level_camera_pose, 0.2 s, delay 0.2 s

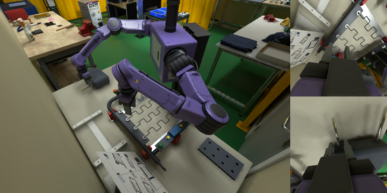R -445 684 791, 3 100 2, -70 0 71, 34. L -78 499 397, 0 100 0, 31 0 95, 40. Base. Camera 750, -1 73 69, 100 2 0
R389671448503600502430500571034 L480625349500600500531500595040 B500500500

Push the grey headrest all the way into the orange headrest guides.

R390678449
